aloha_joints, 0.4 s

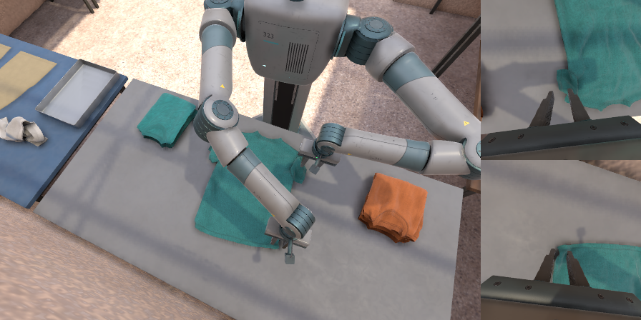R joints 94 -15 -118 54 102 -70 67, 684 158 63, 14 -7 -99, 0 -100 7, 29. L joints 91 48 -106 141 82 -76 93, 377 190 81, -7 -7 -99, 0 -100 7, 36. Torso joints 695. Base. Camera 793 110 979, -37 -18 -91, -32 95 -6
[1.589, 0.844, -1.852, 2.460, 1.430, -1.319, 1.615, 0.28, 1.648, -0.260, -2.052, 0.944, 1.775, -1.220, 1.171, 0.23, 0.695, 0.000, 0.000, 0.000]

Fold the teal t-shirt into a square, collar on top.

[1.503, 0.832, -1.916, 2.435, 1.268, -1.282, 1.633, 0.25, 1.577, -0.283, -2.055, 0.840, 1.771, -1.223, 1.102, 0.23, 0.695, 0.000, 0.000, 0.000]
